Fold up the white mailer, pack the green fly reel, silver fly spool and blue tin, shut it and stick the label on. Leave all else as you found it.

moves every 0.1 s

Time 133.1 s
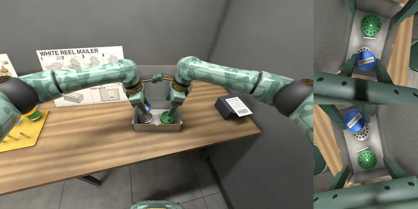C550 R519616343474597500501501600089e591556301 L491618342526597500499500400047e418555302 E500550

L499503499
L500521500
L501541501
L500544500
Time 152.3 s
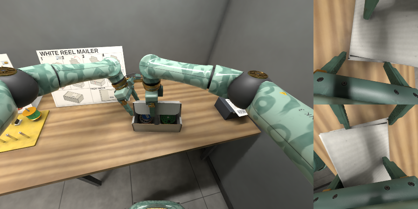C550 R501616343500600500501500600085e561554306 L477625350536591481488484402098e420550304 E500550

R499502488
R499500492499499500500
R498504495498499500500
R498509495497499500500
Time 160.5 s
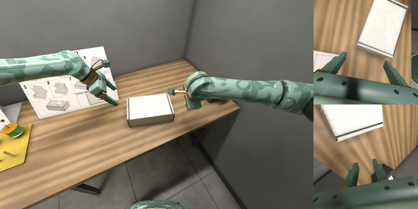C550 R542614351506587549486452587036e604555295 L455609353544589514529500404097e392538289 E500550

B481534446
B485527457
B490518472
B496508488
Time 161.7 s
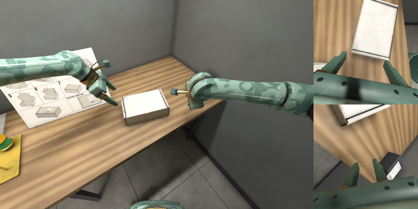C550 R548614355506584555484447583036e606556294 L455609353545588514529500404097e392538289 E500550

R552500529518494496500
R552500530519494496500
R551500530519494497500
R551499530519494497500
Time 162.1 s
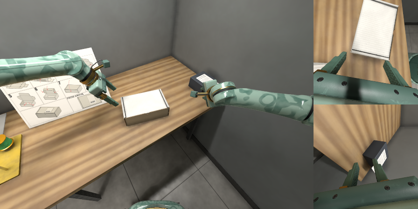C550 R569614367505566575475428565036e618558283 L455609353545589514529500404097e392538289 E500550

R551499529519494496500
R548499527518495496500e514504482
R531499516512496498500
hold
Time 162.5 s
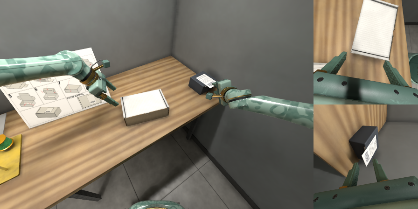C550 R584614376502551586468419549036e624559276 L455609353544589514529500404097e392538289 E500550

R502499500
hold
R501501503
R501508516
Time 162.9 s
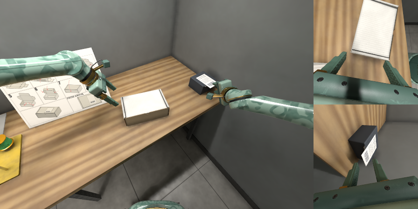C550 R585615377502550587468418548036e624560276 L455609353544589514529500404097e392538289 E500550

R501516530
R501519534
R501516528
R500509515
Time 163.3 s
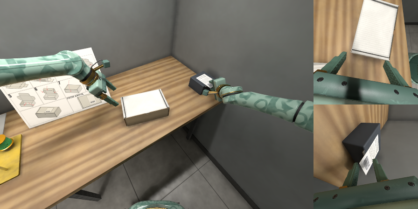C550 R585622389502550587468418547036e616564283 L455609353544589514529500404097e392538288 E500550

hold
R500499500
R500499500
R500499500500500500464
hold
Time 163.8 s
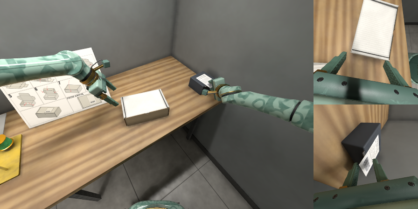C550 R585622390502550587468418547026e614564284 L455609353544589514529500404097e392538289 E500550

hold
hold
hold
hold
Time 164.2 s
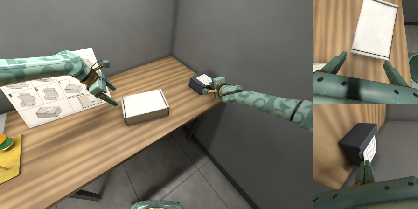C550 R585620391501548588468417545001e615564284 L455609353545588514529500404097e392539289 E500550

hold
hold
R501507498497500499500
R501504498
R501500499
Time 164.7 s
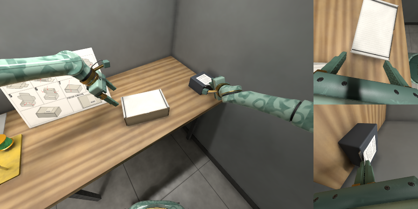C550 R585620391501548588468417545000e615564284 L455609353545588514529500404097e392538289 E500550

R500495501
R499489502
R497482504
R497481505
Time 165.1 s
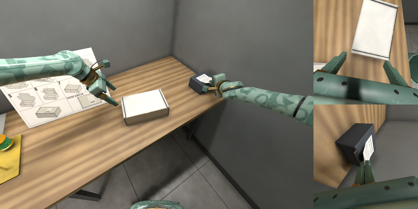C550 R584616391501550587468418547000e615561285 L455609353544589514529500404097e392538289 E500550

R497477504
R497472502e504482503
R495458499e507474501
R488450495500501500500
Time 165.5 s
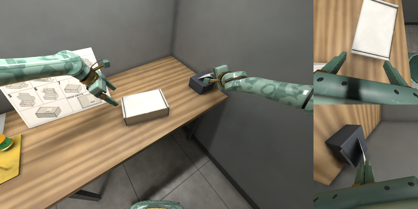C550 R583604392501550587468418547000e617553286 L455609353544589514529500404097e392538288 E500550

R469463486500503500500
R449486479500505500500
R438499477500506500500e475510519
R436502476500506500500e468511522
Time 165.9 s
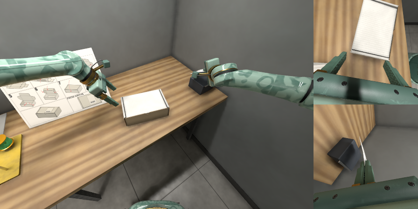C550 R565594385507550586471418549000e612552290 L455609353544589514529500404097e392538289 E500550

R437502475500506500500e463513522
R437501475500506500500e457514522
R438502476501506500500
R438502476501506500500
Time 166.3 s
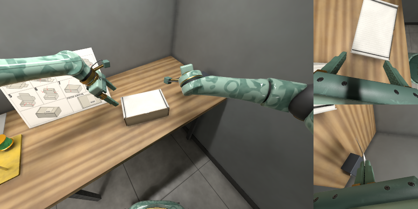C550 R538596376514550586475418552000e595558299 L455609353544589514529500404097e392538289 E500550

R438501476500506500500
R439501476500506500500e439516509
R439502475500506500500e436515504
R438501475500506500500e434515498
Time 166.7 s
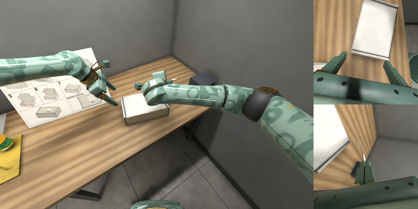C550 R516597367520550584479418553000e570565303 L455609353544589514529500404097e392538289 E500550

R438501475500506500500e432513493
R442501476500505500500e435509488
R464500484500503500500e459504490
R487500494
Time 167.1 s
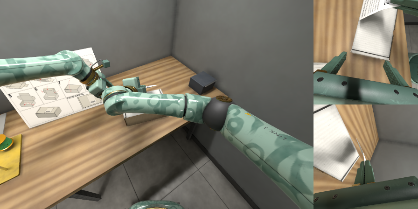C550 R490597357528550582484418555000e546569299 L456609353545588514529500404097e392538289 E500550

hold
R501500500
R500500499 L500499500500500500460
R501508500 L500499499500500500460
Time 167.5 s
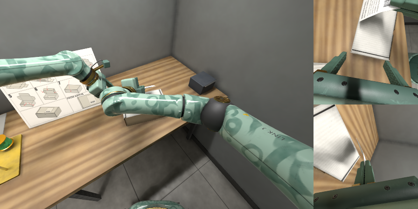C550 R490597357528550582484418555000e545569299 L455609353544589514529500404097e392538289 E500550

R504516500 L500499499500500500460
R504518499500499500500 L500500500500500500469
R502517498
R502517494
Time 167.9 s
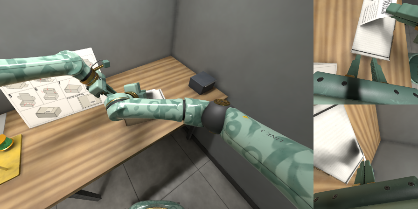C550 R491604357527550582483418555000e546571298 L455609353545589513529500404028e392539289 E500550

R503520490
R504522487
R504522488 L505499500
R503523489e502509496 L526500508500500499500
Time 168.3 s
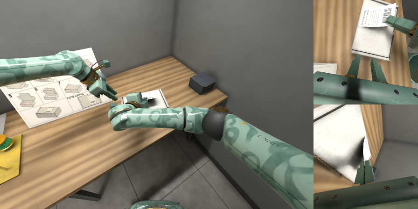C550 R492613353527550582483418555000e548577296 L456609353545589513529500404028e392539289 E500550

R503523491e500507496 L549500516501500498500
R502515495 L563501520
L563503520501500498500
L556515515
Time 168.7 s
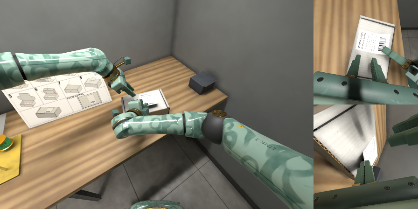C550 R493620350527550583483418555000e548579294 L478610361547587514529500404028e409541300 E500550

L544527510e539518515
L526532505501499499500e526518508
R500499499 L510529501
L500518499
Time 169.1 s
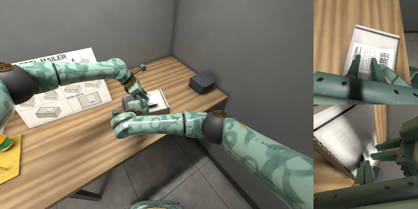C550 R493620350527550582483418555000e548579294 L491620363548587514529500404028e421548304 E500550

hold
L499504499
hold
R500499499501500500512
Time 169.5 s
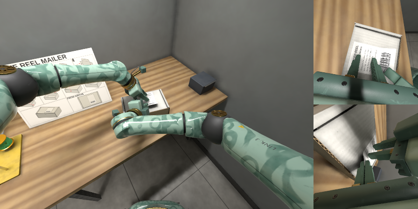C550 R493620350527550582483418555000e548579295 L491622364548586515530500405028e421549304 E500550

hold
hold
hold
hold
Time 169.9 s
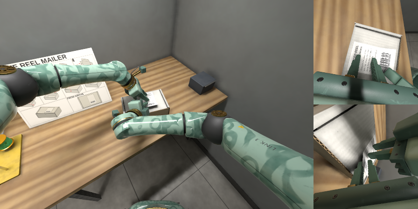C550 R493620350527549583483418554012e548579295 L491622364548586515530500405028e421549304 E500550

hold
R500499499
R498494492
R497487484
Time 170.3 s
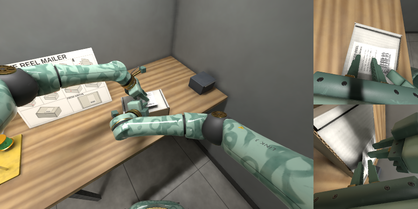C550 R493619349527549583483418554012e548579294 L491622364548586515530500405028e421549304 E500550

R506477482
R519469486 L500502498
R533472497e533503504 L502494490
R542479508500501500500e541496508 L505486481
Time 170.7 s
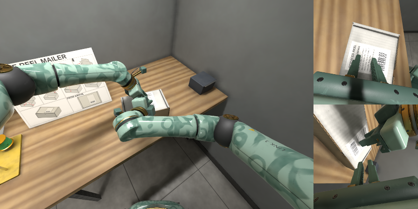C550 R501607343526550583483418555012e556582293 L491621361548587515530500405028e420548304 E500550

R547484513e545490508 L506489478
R548486515 L506501479
R547488515 L504511487
R547488515 L502514495
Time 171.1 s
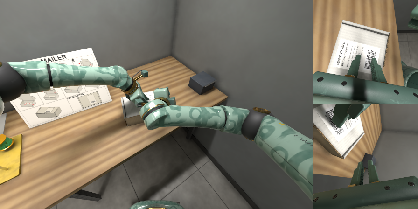C550 R521602350527550583483418555012e575578296 L493622354548587515530500405028e417544303 E500550

R547488515e545480501 L500510499
R544488514e541478499
R528493509
hold
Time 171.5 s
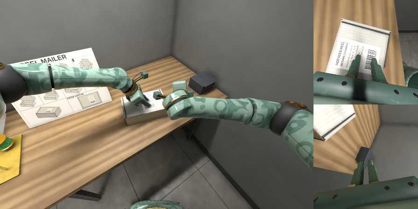C550 R535598354527550583483418555012e591570296 L493623354548586516530501405028e417546303 E500550

R500500500
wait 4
R499500500
hold
hold
hold
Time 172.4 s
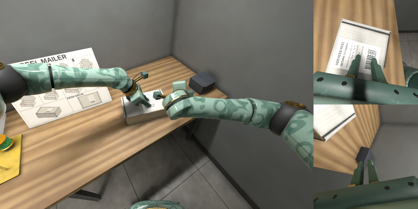C550 R535598354527550582483418555012e591570296 L493623354548586516530501405028e417546303 E500550

R500500500500500500540 L494485496499500502540
R500500500500500500540 L487468491499500505540
R500499499500500500540 L476462485500500509540e483459493
R500499499500500500527 L466470478499500513520e484458491
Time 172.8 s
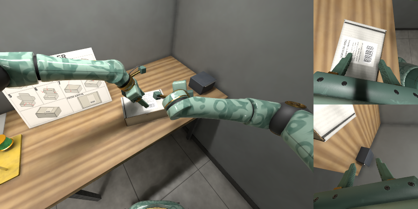C550 R535598354527550582483418555056e591570296 L488613351542589516530503405069e413536302 E500550

L461474476499499515500
L459474476499499516500
R500499499 L459473475499500516500
L462475476499500515500
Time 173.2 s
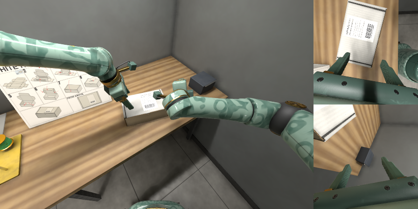C550 R535598354527550582483418555079e591570296 L474604342525596516530508405080e405520295 E500550

L475484485499500510500
L490494494
L498499499
hold
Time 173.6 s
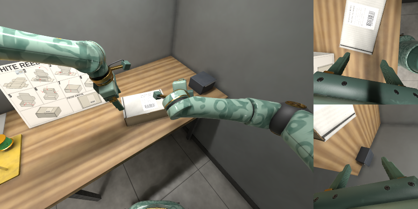C550 R535598354527550582483418555079e591570296 L465598337514598515529510405080e403516292 E500550

hold
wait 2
R500499499 L500499500
hold
hold
